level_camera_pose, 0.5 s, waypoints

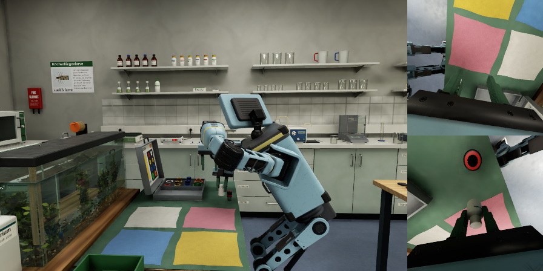R 97 484 1447, -10 96 -25, 92 0 -40, 32. L 28 325 1314, -1 100 1, -100 -1 9, 55. Base. Camera 579, 0 12 99, 100 1 0
R524621612490596475592500460032 L507581579499600501400499509055 B500500500

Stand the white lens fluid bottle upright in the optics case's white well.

R512614627485596478582500443018 L507581578
